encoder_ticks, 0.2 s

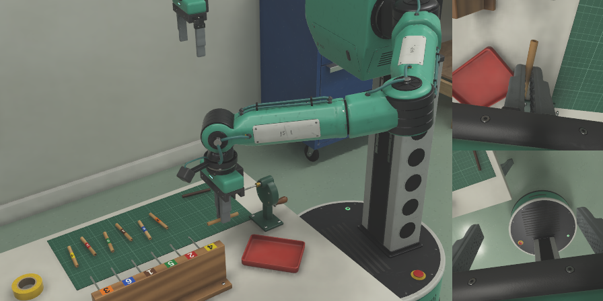R joints 110 13 -90 84 109 -96 72, 577 27 344, 0 0 -100, 0 -100 0, 110. L joints 84 53 -91 80 87 -84 33, 670 407 97, 1 0 -100, 9 -100 0, 7. Torso joints 616. Camera 1091 1457 926, -33 -80 -51, -91 40 -4
3300,2191,1022,3001,3287,954,2869,110,3008,2647,1013,2955,3040,1098,2419,7,616

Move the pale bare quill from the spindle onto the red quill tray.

3300,2192,1022,3000,3287,954,2868,110,2981,2723,1015,3027,3035,1116,2403,0,616
